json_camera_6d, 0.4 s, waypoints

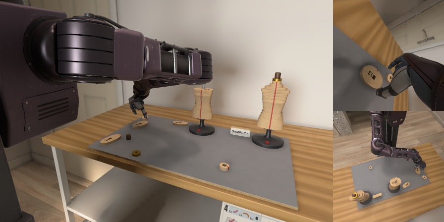R -119 14 920, 25 82 52, -71 -21 67, 39, tips 13 4 105, 13 75 106, 5 36 62, -9 34 55, -18 33 50. Base. Camera 360, -1 -95 -31
{"arm": {"position": [-0.119, 0.014, 0.920], "rotation": [-0.655, 0.536, -0.533, -0.714, -0.209, 0.668], "gripper": 0.039, "thumb": [0.013, 0.004, 0.105], "index": [0.013, 0.075, 0.106], "middle": [0.005, 0.036, 0.062], "ring": [-0.009, 0.034, 0.055], "little": [-0.018, 0.033, 0.050]}, "base": [0.000, 0.000, 0.000]}

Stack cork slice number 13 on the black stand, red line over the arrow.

{"arm": {"position": [-0.122, 0.053, 0.932], "rotation": [-0.655, 0.536, -0.532, -0.714, -0.209, 0.668], "gripper": 0.033, "thumb": [0.013, 0.008, 0.105], "index": [0.013, 0.070, 0.106], "middle": [0.005, 0.036, 0.062], "ring": [-0.009, 0.034, 0.055], "little": [-0.018, 0.033, 0.050]}, "base": [0.000, 0.000, 0.000]}
